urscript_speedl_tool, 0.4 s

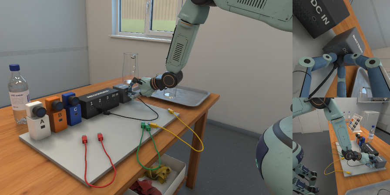R -61 317 923, -72 48 50, 31 -43 85, 20, tips 0 -19 146, 12 7 144, -18 11 146. Base. Camera 389, 2 34 94, 100 -5 0

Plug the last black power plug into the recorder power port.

speedl(in_tool([0.063, -0.078, -0.120, 0.20, 0.03, -0.12]), a=5)
rq_move(202)
set_thumb([0.000, -0.003, 0.001])
set_index([0.005, 0.003, 0.003])
set_middle([-0.002, 0.001, 0.003])
set_base([0.000, 0.000, 0.000])
